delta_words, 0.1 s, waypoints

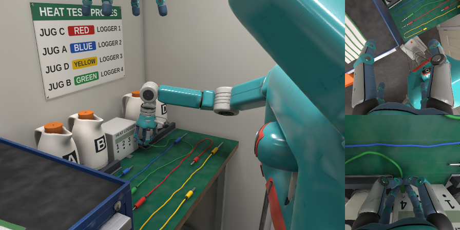R -111 480 1004, -12 99 5, -96 -10 -28, 10, tips 0 -9 121, 9 0 121, 0 15 123, -14 0 123. L -89 -11 531, 0 100 0, 19 0 98, 126, tips 0 73 123, 73 0 123, 0 -73 123, -73 0 123. Base. Camera 532, 0 34 94, 100 0 0

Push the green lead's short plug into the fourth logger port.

R left 4 up 1 away 2 tipleft 1 close 10t500506496i487500492m500482490r518500489 L right 0 tipaway 0 B499500500
